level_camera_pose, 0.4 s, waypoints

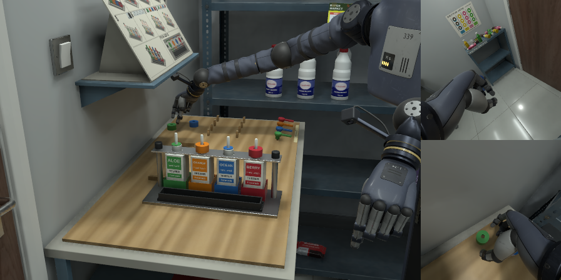R -144 555 1727, -34 93 -13, -32 1 95, 41, tips 15 8 124, 15 85 125, 7 44 74, -10 40 66, -22 39 59. L 234 408 625, -25 97 -3, 43 14 89, 0, tips 15 -37 124, 17 -57 126, 6 -44 74, -10 -40 66, -21 -39 60. Base. Camera 610, 0 35 94, 100 1 0
R464639682466593487468501595041t500500500i500500500m500500500r500500500l500500500 L559602406475597497543514589000t500500500i500500500m500500500r500500500l500500500 B500500500

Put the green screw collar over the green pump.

R463640683465593488470500595041r500500499 Ll501500500
